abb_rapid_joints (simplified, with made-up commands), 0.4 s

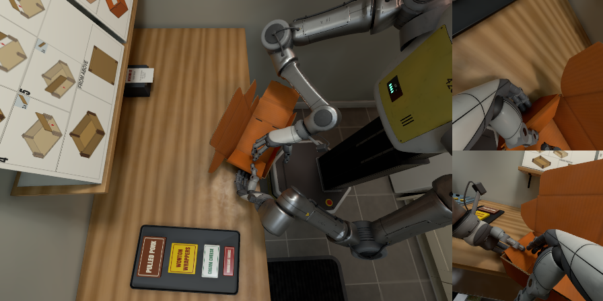R joints 61 24 -92 129 13 -99 135, 461 87 99, 11 36 -92, 98 -21 3, 98, tips 9 -6 134, 25 108 136, 7 108 136, -11 109 132. L joints 11 22 -13 116 57 -83 99, 548 114 56, -8 -96 -26, -55 -17 82, 48, tips 13 -18 134, 25 -82 135, 6 -82 135, -11 -83 131. Torso joints 785. Base. Camera 654 307 814, -4 -34 -94, -100 5 3
T_ROB_R: MoveAbsJ [61.2,24.0,-92.2,129.1,12.6,-99.3,135.4], v10, fine, tool0;
T_ROB_R: g_MoveTo 98.2;
T_ROB_R: Set_thumb [9.3,-6.0,134.0];
T_ROB_R: Set_index [24.8,108.3,135.6];
T_ROB_R: Set_middle [6.8,108.5,135.6];
T_ROB_R: Set_ring [-11.5,108.9,131.7];
T_ROB_L: MoveAbsJ [10.9,22.4,-12.5,116.4,56.6,-82.6,98.7], v10, fine, tool0;
T_ROB_L: g_MoveTo 48.0;
T_ROB_L: Set_thumb [13.3,-18.2,134.2];
T_ROB_L: Set_index [24.6,-82.4,135.2];
T_ROB_L: Set_middle [6.2,-82.5,135.4];
T_ROB_L: Set_ring [-11.4,-83.4,131.2];
Set_torso [785.4];
Set_base [0.0,0.0,0.0];

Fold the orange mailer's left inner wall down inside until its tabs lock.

T_ROB_R: MoveAbsJ [62.0,23.6,-91.3,130.4,13.2,-101.6,135.0], v40, fine, tool0;
T_ROB_R: g_MoveTo 101.1;
T_ROB_R: Set_thumb [9.1,-6.7,133.7];
T_ROB_R: Set_index [24.9,109.9,135.3];
T_ROB_R: Set_middle [6.8,110.8,135.6];
T_ROB_R: Set_ring [-11.5,112.1,131.7];
T_ROB_L: MoveAbsJ [10.4,21.9,-11.8,114.4,58.8,-81.3,96.5], v20, fine, tool0;
T_ROB_L: g_MoveTo 45.3;
T_ROB_L: Set_thumb [13.8,-20.5,133.9];
T_ROB_L: Set_index [24.6,-82.6,135.2];
T_ROB_L: Set_middle [6.1,-82.7,135.4];
T_ROB_L: Set_ring [-14.8,-98.0,130.1];
Set_torso [784.4];
